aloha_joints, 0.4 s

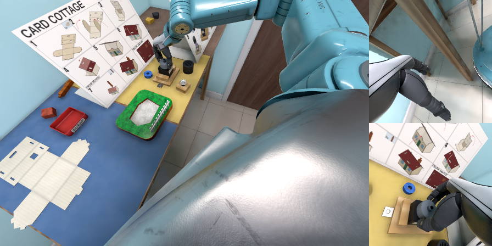R joints 110 64 -108 106 59 -54 57, 582 -326 856, -1 0 -100, 100 -3 -1, 51, tips 15 14 124, 21 80 126, 4 79 125. L joints -38 56 -35 95 -96 -25 133, 108 347 508, 0 0 -100, -94 34 0, 96, tips 15 12 123, 21 -106 124, 4 -106 125. Torso joints 202. Base. Camera 160 -44 1236, 34 -32 -89, -69 -72 0
[-0.659, 0.980, -0.609, 1.661, -1.678, -0.436, 2.325, 1.00, 0.015, 0.012, 0.123, 0.021, -0.106, 0.124, 0.004, -0.106, 0.125, 1.922, 1.113, -1.887, 1.855, 1.035, -0.943, 0.989, 0.53, 0.015, 0.014, 0.124, 0.021, 0.080, 0.126, 0.004, 0.079, 0.125, 0.202, 0.000, 0.000, 0.000]

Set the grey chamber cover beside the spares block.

[-0.659, 0.980, -0.608, 1.662, -1.677, -0.436, 2.325, 1.00, 0.015, 0.012, 0.123, 0.021, -0.106, 0.124, 0.004, -0.106, 0.125, 1.873, 0.874, -1.832, 1.788, 0.950, -1.531, 1.871, 0.53, 0.015, 0.014, 0.124, 0.021, 0.081, 0.126, 0.004, 0.079, 0.125, 0.202, 0.000, 0.000, 0.000]
